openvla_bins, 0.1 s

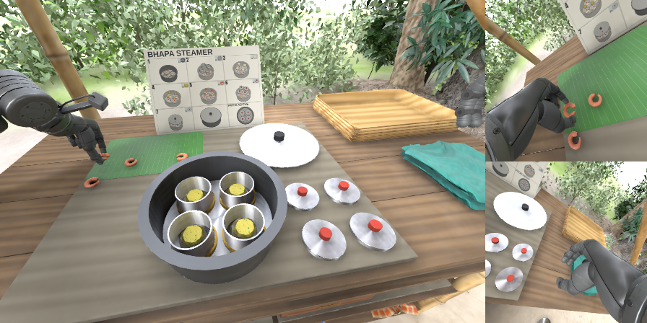R 348 -50 272, 1 78 62, 6 -62 78, 33, tips 15 23 124, 23 71 125, 7 71 125, -10 40 66, -21 39 59. L -386 -20 520, 2 77 64, 33 60 -73, 18, tips 15 -23 125, 15 -68 125, 7 -43 71, -9 -40 63, -22 -39 57. Base. Camera 380, -1 -78 -63

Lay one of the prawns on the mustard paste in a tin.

128 128 128 128 128 128 88 128 128 128 128 128 128 128 128 128 128 128 128 128 128 128 143 128 118 127 130 129 8 128 128 128 128 128 128 128 128 128 128 128 128 128 128 128 128 128 128
